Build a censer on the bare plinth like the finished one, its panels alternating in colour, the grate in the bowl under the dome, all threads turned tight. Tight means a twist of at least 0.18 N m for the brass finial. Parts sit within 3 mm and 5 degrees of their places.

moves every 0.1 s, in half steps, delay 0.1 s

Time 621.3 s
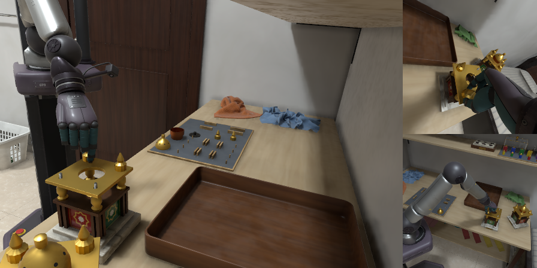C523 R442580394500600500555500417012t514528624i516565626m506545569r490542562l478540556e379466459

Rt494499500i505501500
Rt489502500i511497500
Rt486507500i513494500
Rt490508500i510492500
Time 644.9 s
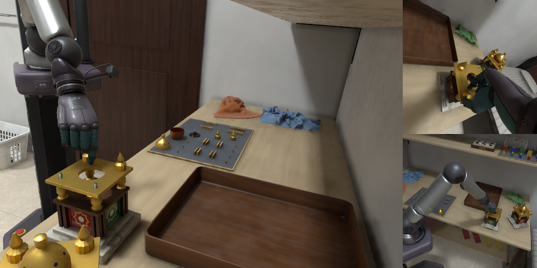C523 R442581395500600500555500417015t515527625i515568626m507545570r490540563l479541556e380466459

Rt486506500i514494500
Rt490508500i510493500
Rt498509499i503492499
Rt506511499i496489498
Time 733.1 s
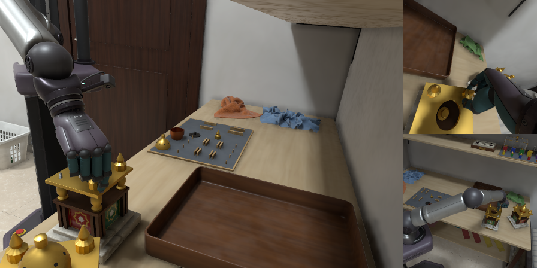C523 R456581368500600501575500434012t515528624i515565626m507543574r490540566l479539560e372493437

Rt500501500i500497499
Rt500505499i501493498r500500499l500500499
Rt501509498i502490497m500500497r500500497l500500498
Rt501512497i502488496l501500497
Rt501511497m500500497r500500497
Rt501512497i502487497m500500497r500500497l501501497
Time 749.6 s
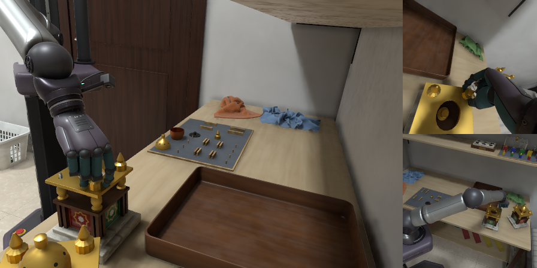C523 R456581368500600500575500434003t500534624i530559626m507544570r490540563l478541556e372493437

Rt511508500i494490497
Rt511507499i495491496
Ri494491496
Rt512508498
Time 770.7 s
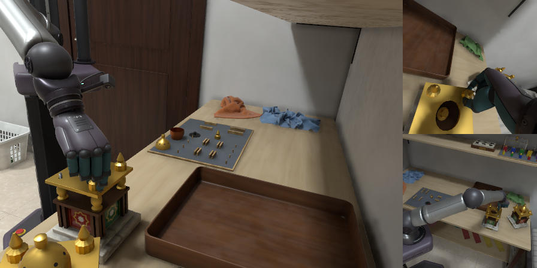C523 R456581368500600500575500434012t516528625i515565626m506544570r490541563l478540557e372493437

Rt498496500i501504500
R498498500t491499500i507501500
Rt485503500i513497500
Rt485507500i515493500
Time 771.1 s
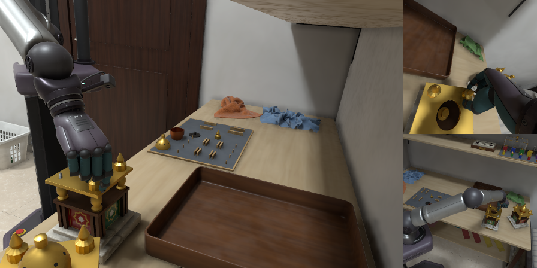C523 R456581368500600501575500434016t508525625i522567626m506544570r490541563l478540557e372493437

Rt490509500i509492500
Rt500510500i501490499
Rt508513499i495488497
Rt511513498i493487496
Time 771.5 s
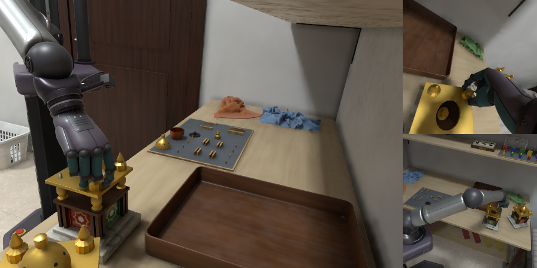C523 R456581368500600501575500434002t500534625i530558625m506544570r490541563l478540557e372493437

Rt510507499i494492497
Rt510506499
Rt511506499i495493497
Rt511507498i495492496
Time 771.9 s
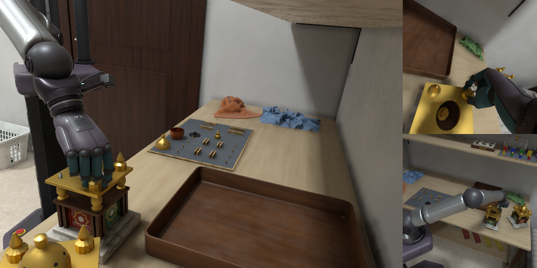C523 R456581368500600501575500434002t504534625i527558625m506544570r490541563l478540557e372493437

Rt511508498i494492497
Rt511509497i494492496
Rt512509497i495491496
Ri496490496
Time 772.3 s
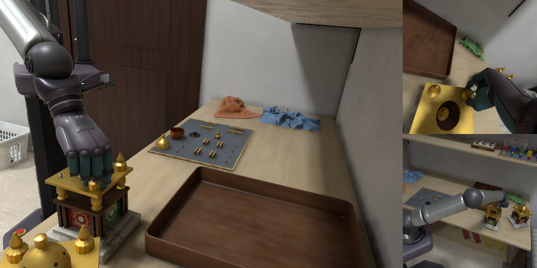C523 R456582368500600501575500434007t507531624i521561625m506544570r490541563l478540557e372493437

Rt511511497i497490497
Rt504497500i498503500
Rt503494500i500506500
Rt501495500
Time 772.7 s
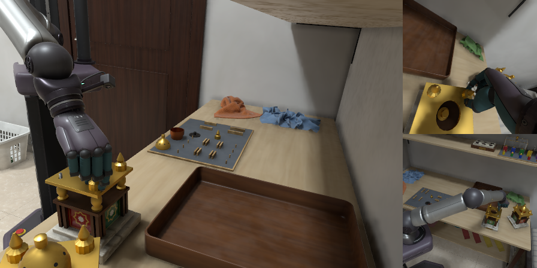C523 R456581368500600501575500434010t511529624i518564626m506544570r490541563l478540557e372493437

Rt496498500i505503500
Rt490502500i509498500
Rt488506500i512494500
Rt491508500i509493500
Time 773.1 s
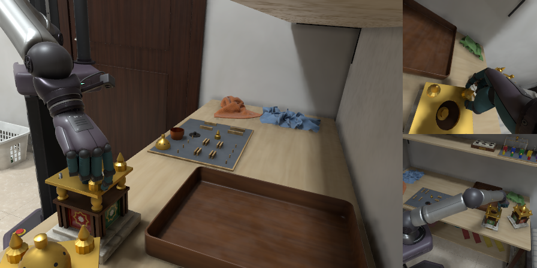C523 R456581368500600501575500434014t505526624i525566625m506544570r490541563l478540557e372493437

Rt498509500i503492500
Rt506511499i496489498
Rt510512499i493487497
Rt511507500i494491497
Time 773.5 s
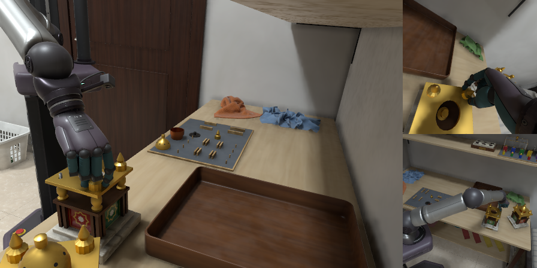C523 R456581368500600501575500434000t502536624i529557625m506544570r490541563l478540557e372493437

hold
Ri495493497
hold
Rt510507499
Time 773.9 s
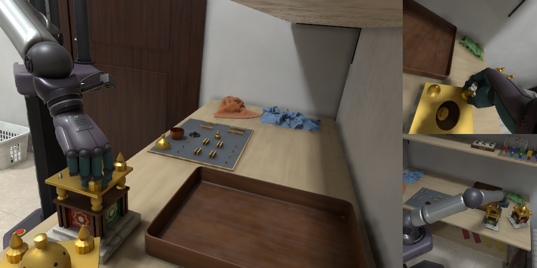C523 R456581368500600501575500434001t503535625i527558626m506544570r490541563l478540557e372493437

Ri495492497
hold
Rt510507499
Ri497492496
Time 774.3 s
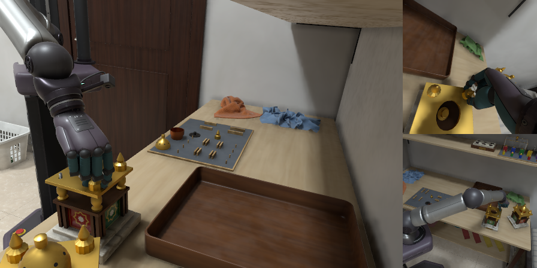C523 R456581368500600501575500434003t503534625i525559626m506544570r490541563l478540557e372493437

Rt501498500i500502500
Rt499496500i502504500
Rt498495500i503505500
Rt498497500i503503500
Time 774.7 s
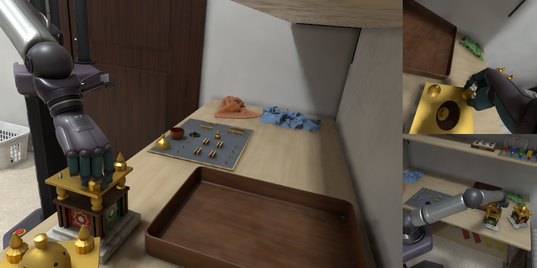C523 R456581368500600501575500434008t503530625i526563626m506544570r490541563l478540557e372493437

Rt497500500i504500500
Rt496502500i504498500
Rt496503500i503497500
Rt499505500i500495500
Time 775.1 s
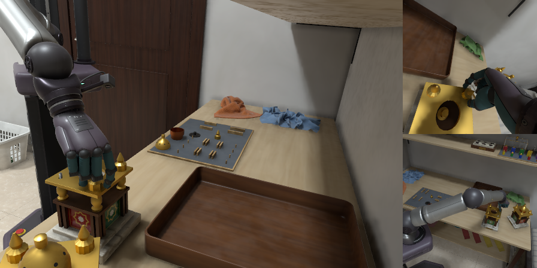C523 R456581368500600501575500434009t499530625i531563626m506544570r490541563l478540557e372493437

Rt505508500i496492499
Rt510512499i493488497
Rt510511498i493488496
Rt510506499i495492497
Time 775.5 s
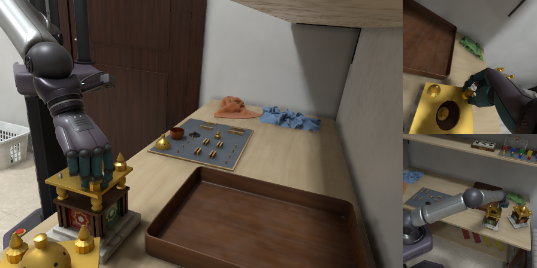C523 R456581368500600501575500434000t502536624i528557625m506544570r490541563l478540557e372493437

Rt510506500
hold
Ri497492497
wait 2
Ri496492497
Rt510506499
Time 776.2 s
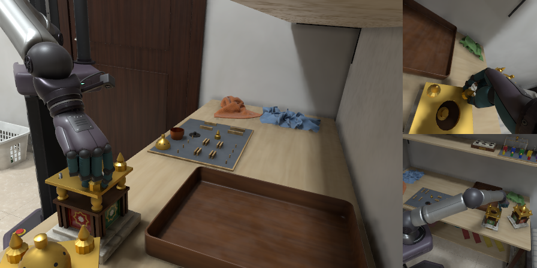C523 R456581368500600501575500434001t502535625i527558626m506544570r490541563l478540557e372493437

hold
Rt505506499i498494498
Rt499500500i502500499
Rt496496500i504504500
Rt499494500i502505500
Rt504492500i496507500
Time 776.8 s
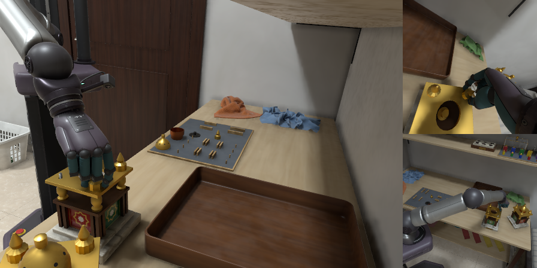C523 R456581368500600501575500434004t500533624i529560625m506544570r490541563l478540557e372493437

Rt510492500i490507500
Rt513494500i487506500
Rt499501500i501499500
Rt502500500i498501500m500500502r500500501l500500501
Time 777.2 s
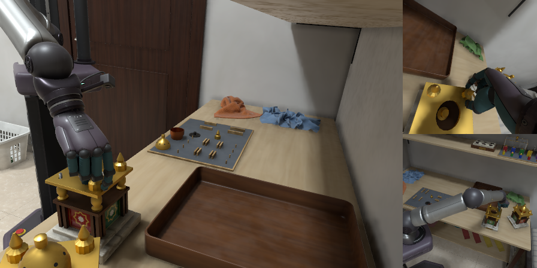C523 R456581368500600501575500434016t511525624i519568625m506544570r490541563l478540557e372493437

Rt505499500i497502500m500499504r499500502l501499503
Rt508498500i493503500
Rt505507500i496498500r500499503
Rt501506500i498496500
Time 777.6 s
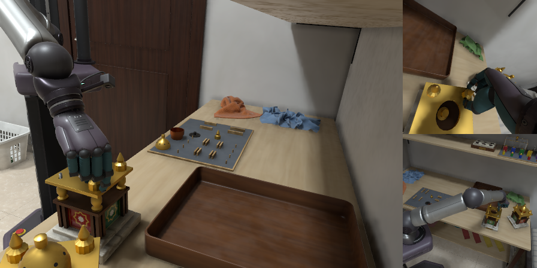C523 R456581368500600500575500434017t514525624i516569626m506543574r490541565l479539559e372493437

Ri499495500
Rt500499500i500495500
Ri500494500
Rt500503499i500497499
